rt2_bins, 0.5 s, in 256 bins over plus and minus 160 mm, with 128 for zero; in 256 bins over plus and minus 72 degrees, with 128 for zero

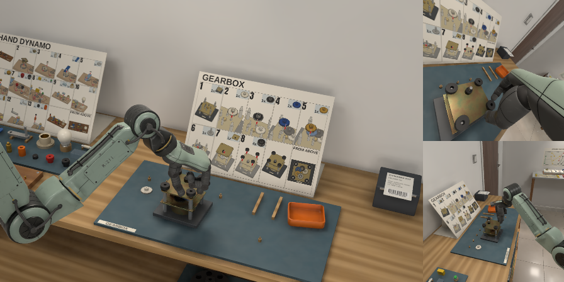R 478 -376 983, 1 -1 -100, 45 -89 1, 16, tips 19 32 148, 21 81 150, 8 53 86, -14 48 79. Camera -777 -712 1944, 83 19 -53, 25 -97 4

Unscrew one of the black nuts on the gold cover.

0 128 129 128 128 128 57 234 128 131 128 128 124 128 127 127 130 128 128 129
